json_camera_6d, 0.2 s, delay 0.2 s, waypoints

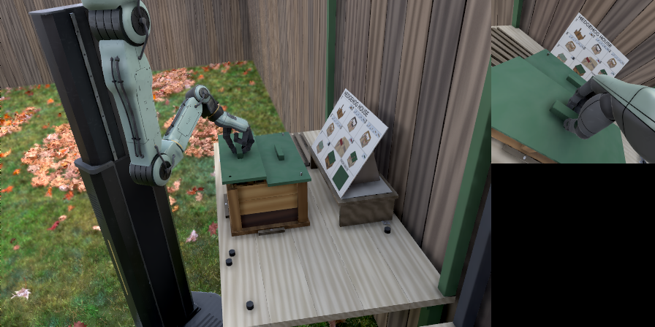R -25 -58 1437, 10 87 48, 99 -13 4, 16, tips 20 37 148, 31 72 150, 8 73 150, -14 52 67. Base. Camera 897, -9 -87 -49
{"arm": {"position": [-0.025, -0.058, 1.437], "rotation": [-0.092, -0.468, 0.879, 0.991, -0.129, 0.035], "gripper": 0.016, "thumb": [0.020, 0.037, 0.148], "index": [0.031, 0.072, 0.150], "middle": [0.008, 0.073, 0.150], "ring": [-0.014, 0.052, 0.067]}, "base": [0.000, 0.000, 0.000]}

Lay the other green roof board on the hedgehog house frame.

{"arm": {"position": [-0.025, -0.058, 1.440], "rotation": [-0.097, -0.474, 0.875, 0.991, -0.130, 0.039], "gripper": 0.001, "thumb": [0.024, 0.066, 0.137], "index": [0.028, 0.056, 0.144], "middle": [0.007, 0.060, 0.143], "ring": [-0.014, 0.052, 0.067]}, "base": [0.000, 0.000, 0.000]}
